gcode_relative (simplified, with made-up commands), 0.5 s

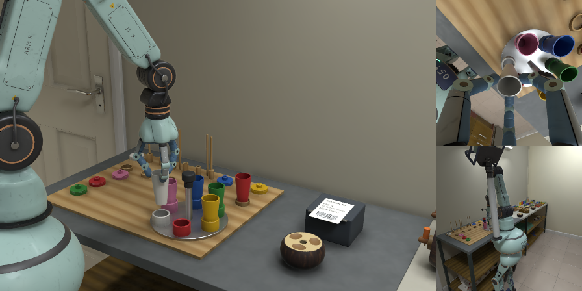R 315 -132 161, 1 0 -100, 41 -91 0, 39, tips 0 -27 146, 24 14 145, -23 13 146. Base. Camera -617 -914 683, 79 51 -35, 55 -84 1

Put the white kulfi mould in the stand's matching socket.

G91 G1 X-0.8 Y0.0 Z-13.5 A0.0 B0.0 C0.0 S24.2
